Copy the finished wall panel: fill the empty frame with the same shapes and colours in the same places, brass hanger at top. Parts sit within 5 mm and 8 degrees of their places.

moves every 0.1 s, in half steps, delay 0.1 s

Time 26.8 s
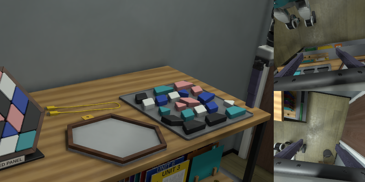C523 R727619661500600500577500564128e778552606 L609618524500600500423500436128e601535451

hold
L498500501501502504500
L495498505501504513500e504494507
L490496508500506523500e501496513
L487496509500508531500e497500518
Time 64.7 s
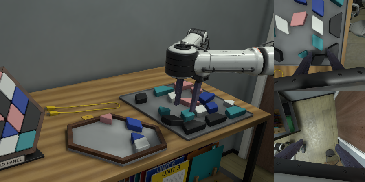C523 R743619695500600500593500537128e774552627 L564659589500600500573500432057e540591518

L513514520502514499500
L505506505
hold
L500500500
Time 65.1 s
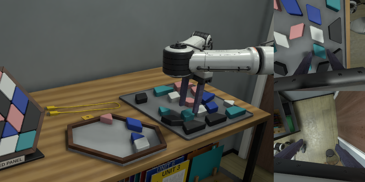C523 R743619695500600500593500537128e774552627 L568662594500600500564500423057e540593525

L500502500
L501516498
L501528498
L500526500
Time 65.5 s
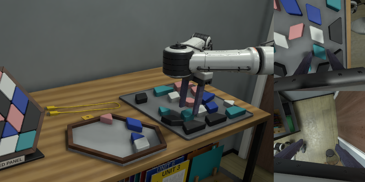C523 R743619695500600500593500537128e774552627 L568664594500600500564500423057e540593525

L500516500500502500500
L501508498
hold
hold
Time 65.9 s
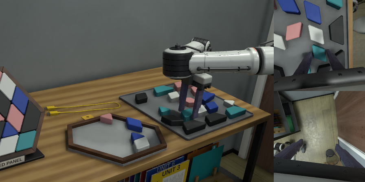C523 R743619695500600500593500537128e774552627 L568668594500600500564500423057e540594525

L499500502500500500460
L499500502500500500460
L500500500500500500460
hold
L500500500500500500460
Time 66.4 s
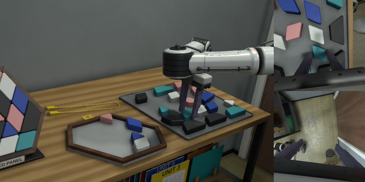C523 R743619695500600500593500537128e774552627 L568668594500600500564500423046e540594525

L500500500500500500490
L500496500500500500490
L500474500500500500490
L499452498
L490450483
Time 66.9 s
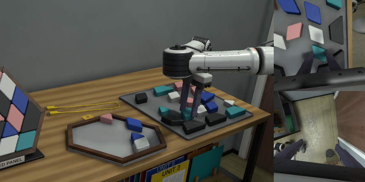C523 R743619695500600500593500537128e774552627 L568665594500600500564500423045e540593525

L480458466
L465472443
L454482426
L448492414
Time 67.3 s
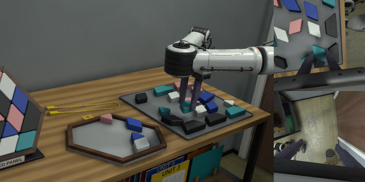C523 R743619695500600500593500537128e774552627 L564656587500600500564500423045e541589515

L445498411
L444502408
L442502406e551470410
L442500406e555474419
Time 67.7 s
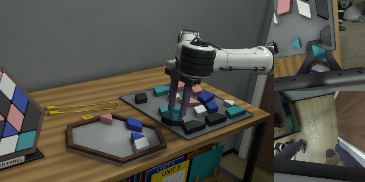C523 R743619695500600500593500537128e774552627 L553655570500600500564500423045e549579493

L443500410
L446504413
L451510419
L461514436
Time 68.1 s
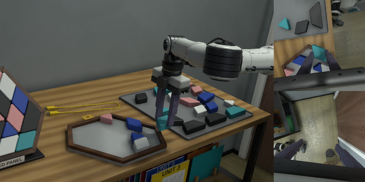C523 R743619695500600500593500537128e774551627 L539656547500600500564500423045e561573477

L472514457
L487508480
hold
L500500500
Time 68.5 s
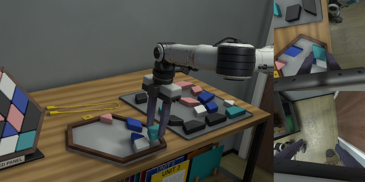C523 R743619695500600500593500537128e774551627 L533658537500600500564500423045e565571472

hold
hold
L500506500
L501514502
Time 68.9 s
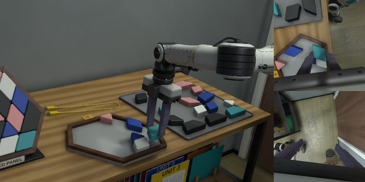C523 R743619695500600500593500537128e774551627 L533659537500600500564500423045e565571472

L501526502
L500534500e495506503
L500530500e495510503
L500520500500500500510
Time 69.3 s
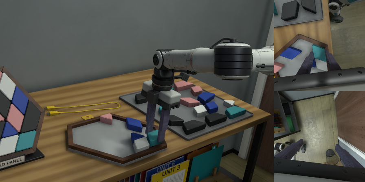C523 R743619695500600500593500537128e774552627 L533665537500600500564500423045e564572474

L500508500500500500507
hold
L500500500
hold
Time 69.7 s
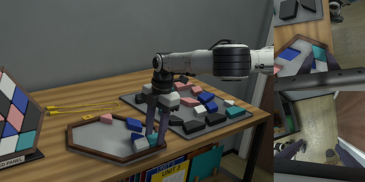C523 R743619695500600500593500537128e774552627 L533666537500600500564500423052e563573474

hold
L500496500
L500480500
L501464502500498500500
L506462516500492500500
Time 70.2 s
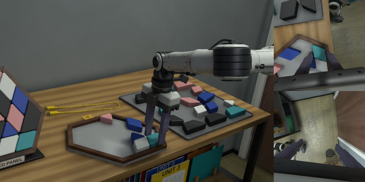C523 R743619695500600500593500537128e774552627 L533665537500600500564500423052e564572474

L511468536500484500505
L515478562500476500500
L522488582500472500500
L524496595500472500500
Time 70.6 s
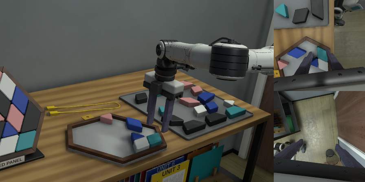C523 R743619695500600500593500537128e774552627 L535657545500600500572500431057e561573477

L525500600500472500500
L527500600500470500500
L527500600500470500500
L527500602502470501500
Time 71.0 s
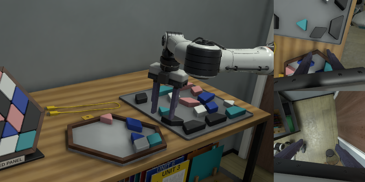C523 R743619695500600500593500537128e774552627 L541657567500600500586500448057e548580493

L527500602502470501500
L527500600500472500500
L527500600500472500500e482530605
L527498602501470502500e491520605
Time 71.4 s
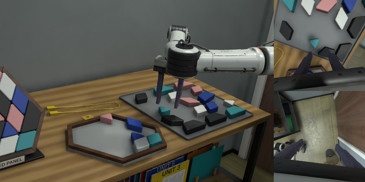C523 R743619695500600500593500537128e774552627 L547657589500600499595499469057e541589515

L527498600501470502500
L527500600502472501500
L525502600502472501500
L524510595502470501500
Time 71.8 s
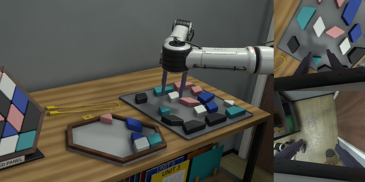C523 R743619695500600500593500537128e774552627 L552657609500600500599500488057e540594538

L524516589502472501500
L519524569502476501500
L512526547502480501500
L505518522
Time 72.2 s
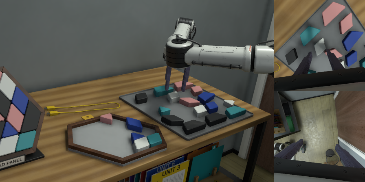C523 R743619695500600500593500537128e774552627 L558660631500600500599500512057e545597557

hold
hold
L500500500500500500500
L500500500
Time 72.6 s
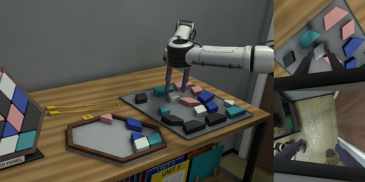C523 R743619695500600500593500537128e774552627 L559662634500600500599500517057e547598559

L500502500
L500514500
L498528499
L500526500
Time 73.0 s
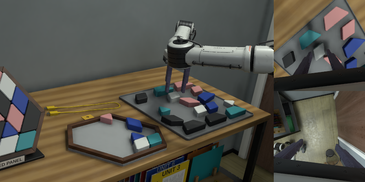C523 R743619695500600500593500537128e774552627 L559664634500600500599500517057e547598560

L500518500
hold
L500502500
L500500500500500500460
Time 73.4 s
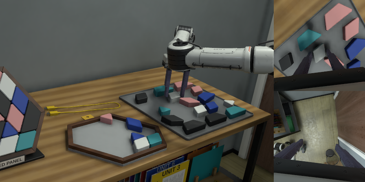C523 R743619695500600500593500537128e774552627 L558668634500600500599500517057e547600559

L500500500500500500460
L500500500500500500460
hold
hold
L500500500500500500490
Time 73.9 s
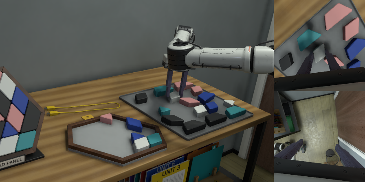C523 R743619695500600500593500537128e774552627 L559668634500600500599500517046e547600559

L500496500500500500490
L500474500500500500490
L499452498500498500500
L489448487500490500500
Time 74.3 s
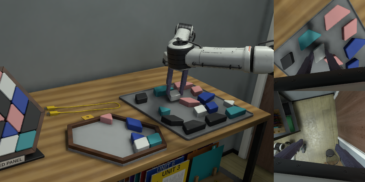C523 R743619695500600500593500537128e774552627 L558664634500600500599500517045e547599559

L477458471500482500500
L459472452500476500500
L447484434498470499500
L441494424498468499500
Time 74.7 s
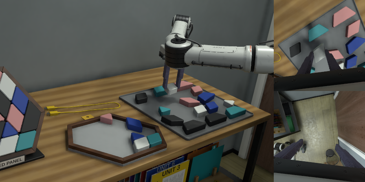C523 R743619695500600500593500537128e774552627 L552656626500600501595500532045e544596553

L436498421500468500500
L434500422500466500500
L436500421498466499500
L436500421498468499500
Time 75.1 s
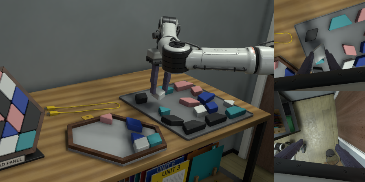C523 R743619695500600500593500537128e774552627 L538655608500600500583500555045e540593535

L434500420500468500500
L434500420500468500500
L436500423499468502500
L436500423498468501500
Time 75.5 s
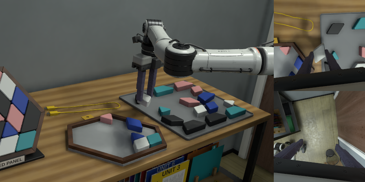C523 R743619695500600500593500537128e774552627 L525655593500600500570499572045e540590519

L436500423500468500500
L438506423500468500500
L442510429500468500500
L456514447499472502500
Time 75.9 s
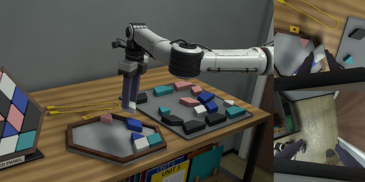C523 R743619695500600500593500537128e774552627 L509656574500600500547500588045e542586507

L470514465499478502500
L484508481
hold
L500500500
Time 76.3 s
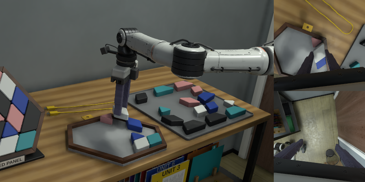C523 R743619695500600500593500537128e774552627 L503658567500600500535500594045e544584503

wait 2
L500506500500498500500
L500514500
L500526500
L500536500
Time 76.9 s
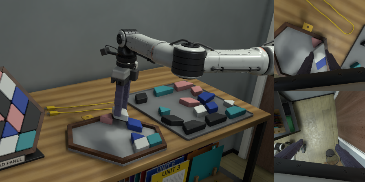C523 R743619695500600500593500537128e774552627 L503660567499600500534500594045e544585504

L501532498
L500518500500500500510
L500508500500500500507
hold
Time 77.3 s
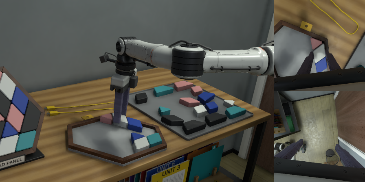C523 R743619695500600500593500537128e774552627 L503666567500600500534500594045e543585504

hold
hold
hold
L500496500
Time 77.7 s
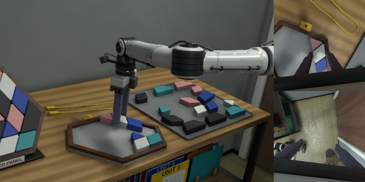C523 R743619695500600500593500537128e774552627 L503666567500600500534500594052e543585504

L500480500
L501464502
L513462512500504500500
L531468525500508500505
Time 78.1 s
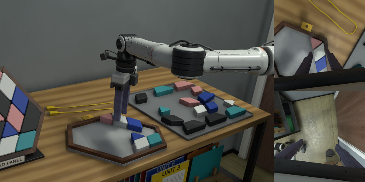C523 R743619695500600500593500537128e774552627 L504662567500600500534500594052e543585504

L551478542500510500500
L568486555501512498500
L578494564501512498500
L582498567500512500500
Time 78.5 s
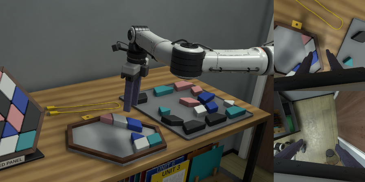C523 R743619695500600500593500537128e774552627 L514657575500600500541500591052e543586506

L583500568500512500500e488516546
L583500568501512498500e488510555
L583500568501514498500e491514564
L583500568500514500500
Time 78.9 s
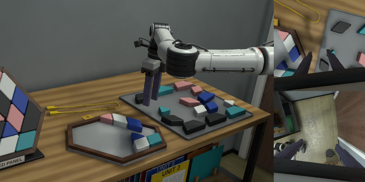C523 R743619695500600500593500537128e774552627 L532657590500600500550500587057e541589516

L583502568500512500500
L583500570500512500500
L583500570501512498500
L582502567501512498500
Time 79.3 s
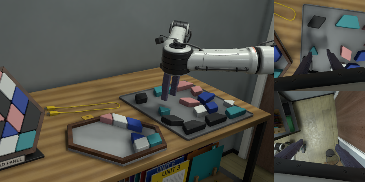C523 R743619695500600500593500537128e774551627 L551657606499600500558500581057e540593532

L578508564500514500500e514510580
L573516559500514500500
L558524546500510500500
L539528531500508500500
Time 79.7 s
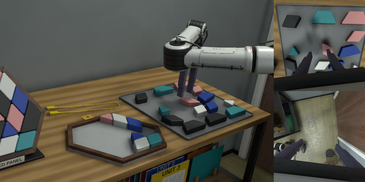C523 R743619695500600500593500537128e774552627 L569658620500600500566500575057e543597550

L519518515
hold
L500500500502500499500
hold
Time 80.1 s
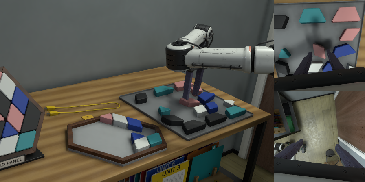C523 R743619695500600500593500537128e774552627 L574662624500600499569501573057e545599556

hold
L500514500
L500528500
L500528500
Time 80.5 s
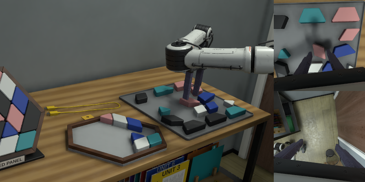C523 R743619695500600500593500537128e774552627 L574663624500600500569500573057e545599555

L500518500
hold
L500502500
L500500500500498500460
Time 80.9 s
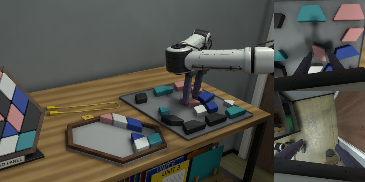C523 R743619695500600500593500537128e774552627 L574668624500600500569500573057e545601555

L500500500500498500460
L500500500500500500460
L500500500500500500460
L500496500500500500490
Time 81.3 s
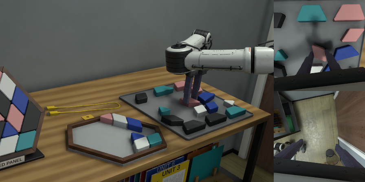C523 R743619695500600500593500537128e774552627 L574668624500600500568500573046e545601555

L500474500500500500490
L499452498500502500490
L490450485500506500500
L476458467500512500500
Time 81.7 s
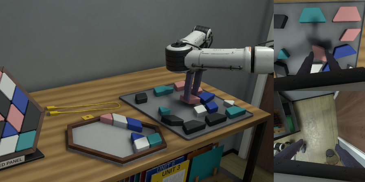C523 R743619695500600500593500537128e774552627 L574662624500600500569500573045e545599555

L459470446500516500500
L447484426498518499500
L440494416498520499500
L436498413498520499500
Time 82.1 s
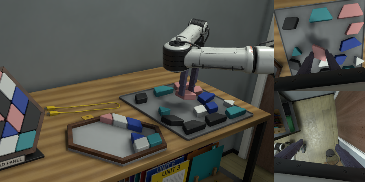C523 R743619695500600500593500537128e774552627 L567656615500600501575500566045e541595542

L435500410500520500500
L435500410500520500500
L435500410498520499500
L437500411498520499500
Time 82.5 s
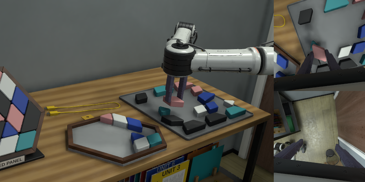C523 R743619695500600500593500537128e774552627 L551655593500600501585500552045e540590518

L435500410500520500500
L435500410500520500500
L435500410500520500500
L435502410500520500500e533476436
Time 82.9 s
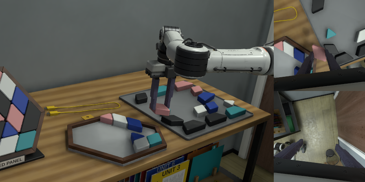C523 R743619695500600500593500537128e774552627 L536655573500600501592500538045e546582498

L438504415499520502500
L442508423498520501500
L456514439498518501500
L470514459500514500500
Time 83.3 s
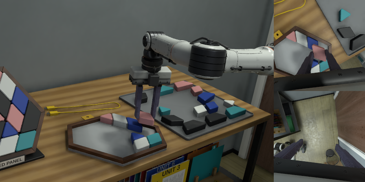C523 R743619695500600500593500537128e774552627 L523656554500600500597500524045e553577486

L485508479500508500500
L496502493
hold
hold
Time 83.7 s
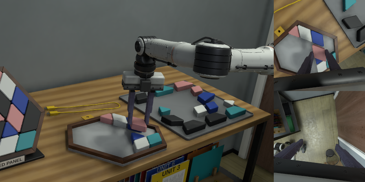C523 R743619695500600500593500537128e774552627 L519658548500600500599500517045e554576484

L500506500
L500514500500502500500
L500528500
L500536500
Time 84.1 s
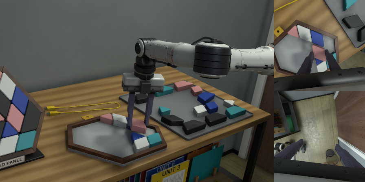C523 R743619695500600500593500537128e774552627 L519660548500600500599500516045e554576484

L499530502
L500520500500500500510
L500510500500500500507
hold
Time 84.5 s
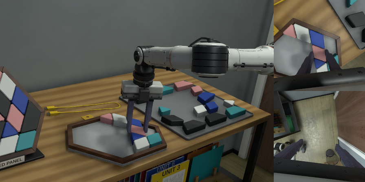C523 R743619695500600500593500537128e774552627 L519666548500600500599500516045e553576486

hold
L500496500
L500480500
L502464501500498500500
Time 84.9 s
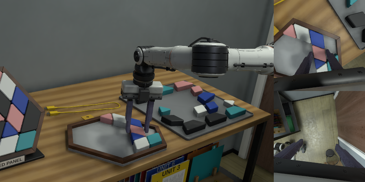C523 R743619695500600500593500537128e774552627 L519666548500600500599500516052e553576486

L512460509500492500500
L525466523500484500505
L540478537500476500500e494508507
L553488551500472500500e488514515
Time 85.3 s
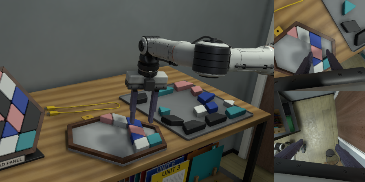C523 R743619695500600500593500537128e774552627 L522658552500600500597500525052e554576485

L561494560500470500500e481516526
L565500561500470500500
L565500561500470500500
L565502561501470498500
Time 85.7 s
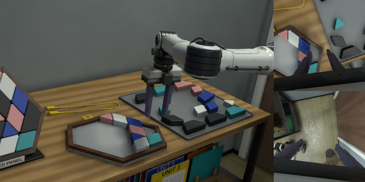C523 R743619695500600500593500537128e774551627 L536657565499600500589500546057e550579490

L561508558501470498500
L556518552500470500500
L545524543500474500500
L532526529500480500500
